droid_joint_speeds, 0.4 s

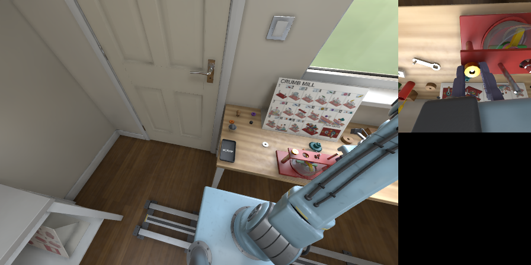R joints 35 31 -17 105 -2 53 97, 398 -362 131, 0 0 -100, -20 98 0, 25. Torso joints 461. Base. Camera 12 201 660, 58 14 -80, 23 -97 0

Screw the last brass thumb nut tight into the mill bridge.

[-0.43, 0.07, -0.64, 0.08, 0.46, 0.08, 1.63, 1.00, 0.000, 0.000, 0.000, 0.000]
